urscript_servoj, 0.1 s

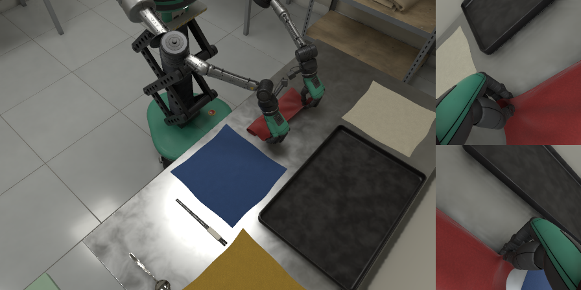R joints 73 13 -77 40 59 -57 31, 664 -128 25, -22 0 -98, 98 1 -22, 0, tips 11 45 124, 20 48 125, 3 53 127, -13 47 122, -28 49 110. L joints 70 8 -68 39 49 -60 32, 658 86 22, -22 -1 -97, -97 2 22, 0, tips 16 -47 121, 22 -57 126, 4 -54 124, -13 -51 121, -28 -52 109. Torso joints 290. Base. Camera 1022 -824 1042, -39 42 -82, 73 68 0
servoj([1.2769, 0.2342, -1.3509, 0.6998, 1.0285, -0.9992, 0.5324]) # right
rq_move(255) # right
set_thumb([0.011, 0.045, 0.124]) # right
set_index([0.020, 0.048, 0.125]) # right
set_middle([0.003, 0.053, 0.127]) # right
set_ring([-0.013, 0.047, 0.122]) # right
set_little([-0.028, 0.049, 0.110]) # right
servoj([1.2132, 0.1380, -1.1792, 0.6781, 0.8479, -1.0511, 0.5505]) # left
rq_move(255) # left
set_thumb([0.016, -0.047, 0.121]) # left
set_index([0.022, -0.057, 0.126]) # left
set_middle([0.004, -0.054, 0.124]) # left
set_ring([-0.013, -0.051, 0.121]) # left
set_little([-0.028, -0.052, 0.109]) # left
set_torso([0.290])
set_base([0.000, 0.000, 0.0000])

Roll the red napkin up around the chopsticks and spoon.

servoj([1.2746, 0.2363, -1.3589, 0.7074, 1.0030, -0.9736, 0.5527]) # right
set_thumb([0.018, 0.073, 0.110]) # right
set_index([0.019, 0.034, 0.118]) # right
set_middle([0.005, 0.042, 0.121]) # right
set_ring([-0.013, 0.048, 0.122]) # right
servoj([1.2083, 0.1489, -1.1870, 0.7000, 0.8242, -1.0300, 0.5728]) # left
set_thumb([0.019, -0.064, 0.112]) # left
set_index([0.020, -0.040, 0.119]) # left
set_middle([0.005, -0.050, 0.122]) # left
set_base([0.000, 0.000, 0.0005])
